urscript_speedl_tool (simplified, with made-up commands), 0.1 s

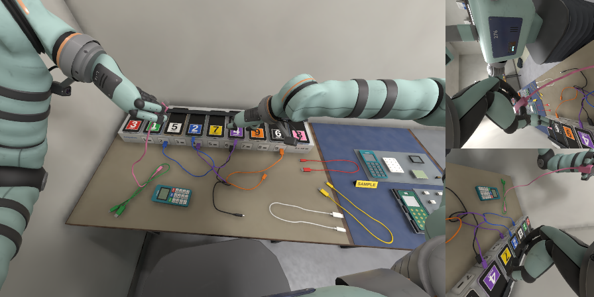R 66 364 330, 1 91 42, -100 0 2, 13, tips 14 22 91, 15 57 92, 5 36 63. L -108 213 238, 55 73 41, -61 0 80, 5, tips 14 -27 90, 15 -52 91, 5 -38 53. Base. Head -9 46. Camera 1328, 2 82 58, 100 -2 0

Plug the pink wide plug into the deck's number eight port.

right: speedl(in_tool([0.000, 0.000, 0.000, 0.00, 0.00, 0.00]), a=5)
right: rq_move(216)
right: set_thumb([0.000, 0.000, 0.000])
right: set_index([0.000, 0.000, 0.000])
right: set_middle([0.000, 0.000, 0.000])
left: speedl(in_tool([-0.090, -0.024, -0.103, 0.14, -0.39, 0.15]), a=5)
left: rq_move(255)
left: set_thumb([0.000, 0.000, 0.000])
left: set_index([0.000, 0.000, 0.000])
left: set_middle([0.000, 0.000, 0.000])
set_base([0.000, 0.000, 0.00])
set_head([0.00, 0.00])
